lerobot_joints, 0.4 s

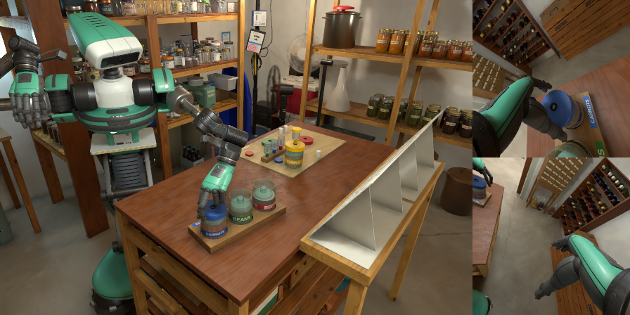R joints 99 64 -47 127 -93 109 -122, 375 -210 359, 0 0 -100, 100 0 0, 96, tips 15 -12 123, 21 106 124, 4 106 125, -13 107 122, -28 104 102. L joints 74 26 -32 45 68 -80 -46, 672 256 126, 0 0 -100, -65 76 0, 96, tips 14 12 123, 24 -103 125, 6 -104 125, -10 -41 60, -21 -39 54. Torso joints 285. Base. Camera 1440 76 686, -85 28 -45, 31 95 0
{"right_j1.pos": 99.2, "right_j2.pos": 63.6, "right_j3.pos": -46.9, "right_j4.pos": 127.4, "right_j5.pos": -93.3, "right_j6.pos": 108.9, "right_j7.pos": -122.1, "right_grip.pos": 100, "right_thumb_x.pos": 15.0, "right_thumb_y.pos": -12.0, "right_thumb_z.pos": 123.1, "right_index_x.pos": 21.1, "right_index_y.pos": 105.7, "right_index_z.pos": 124.2, "right_middle_x.pos": 4.0, "right_middle_y.pos": 106.3, "right_middle_z.pos": 125.3, "right_ring_x.pos": -12.5, "right_ring_y.pos": 106.7, "right_ring_z.pos": 121.6, "right_little_x.pos": -28.1, "right_little_y.pos": 104.4, "right_little_z.pos": 102.2, "left_j1.pos": 74.0, "left_j2.pos": 26.2, "left_j3.pos": -32.3, "left_j4.pos": 45.0, "left_j5.pos": 68.1, "left_j6.pos": -80.5, "left_j7.pos": -46.4, "left_grip.pos": 100, "left_thumb_x.pos": 14.2, "left_thumb_y.pos": 12.4, "left_thumb_z.pos": 122.9, "left_index_x.pos": 23.6, "left_index_y.pos": -103.5, "left_index_z.pos": 125.1, "left_middle_x.pos": 5.7, "left_middle_y.pos": -104.0, "left_middle_z.pos": 125.2, "left_ring_x.pos": -10.2, "left_ring_y.pos": -41.0, "left_ring_z.pos": 59.7, "left_little_x.pos": -21.3, "left_little_y.pos": -39.2, "left_little_z.pos": 54.1, "t1.pos": 284.7, "forward.pos": 0.0, "left.pos": 0.0, "turn_left.pos": 0.0}

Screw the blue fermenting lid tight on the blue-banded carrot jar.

{"right_j1.pos": 99.1, "right_j2.pos": 63.7, "right_j3.pos": -47.0, "right_j4.pos": 127.4, "right_j5.pos": -93.3, "right_j6.pos": 108.8, "right_j7.pos": -122.2, "right_grip.pos": 100, "right_thumb_x.pos": 14.9, "right_thumb_y.pos": -12.0, "right_thumb_z.pos": 123.1, "right_index_x.pos": 21.1, "right_index_y.pos": 105.6, "right_index_z.pos": 124.2, "right_middle_x.pos": 3.9, "right_middle_y.pos": 106.3, "right_middle_z.pos": 125.3, "right_ring_x.pos": -12.6, "right_ring_y.pos": 106.7, "right_ring_z.pos": 121.6, "right_little_x.pos": -28.2, "right_little_y.pos": 104.3, "right_little_z.pos": 102.2, "left_j1.pos": 64.0, "left_j2.pos": 32.1, "left_j3.pos": -35.6, "left_j4.pos": 71.8, "left_j5.pos": 43.3, "left_j6.pos": -75.9, "left_j7.pos": 12.4, "left_grip.pos": 100, "left_thumb_x.pos": 15.1, "left_thumb_y.pos": 11.0, "left_thumb_z.pos": 123.3, "left_index_x.pos": 23.6, "left_index_y.pos": -103.3, "left_index_z.pos": 125.2, "left_middle_x.pos": 5.7, "left_middle_y.pos": -105.2, "left_middle_z.pos": 125.1, "left_ring_x.pos": -10.2, "left_ring_y.pos": -40.3, "left_ring_z.pos": 65.1, "left_little_x.pos": -21.5, "left_little_y.pos": -39.3, "left_little_z.pos": 57.4, "t1.pos": 284.7, "forward.pos": -0.1, "left.pos": 0.0, "turn_left.pos": 0.0}
